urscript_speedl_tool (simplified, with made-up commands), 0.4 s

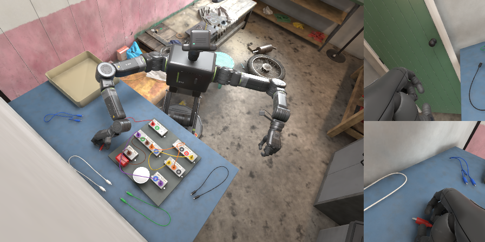R -313 1091 457, -12 92 -37, -95 0 31, 11, tips 18 29 107, 17 66 108, 6 43 74, -10 40 66, -21 39 59. L 535 912 400, -26 90 -34, 13 38 91, 11, tips 18 -29 106, 18 -65 108, 6 -44 74, -10 -40 66, -21 -39 60. Base. Camera 1103, 11 85 52, 99 -13 0

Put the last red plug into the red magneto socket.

right: speedl(in_tool([-0.015, 0.000, 0.031, 0.00, 0.00, 0.00]), a=5)
right: rq_move(227)
right: set_thumb([0.000, 0.000, 0.000])
right: set_index([0.000, 0.000, 0.000])
right: set_middle([0.000, 0.000, 0.000])
right: set_ring([0.000, 0.000, 0.000])
right: set_little([0.000, 0.000, 0.000])
left: speedl(in_tool([0.000, -0.001, 0.001, 0.00, 0.00, 0.00]), a=5)
left: rq_move(226)
left: set_thumb([0.000, 0.000, 0.000])
left: set_index([0.000, 0.000, 0.000])
left: set_middle([0.000, 0.000, 0.000])
left: set_ring([0.000, 0.000, 0.000])
left: set_little([0.000, 0.000, 0.000])
set_base([0.000, 0.000, 0.000])
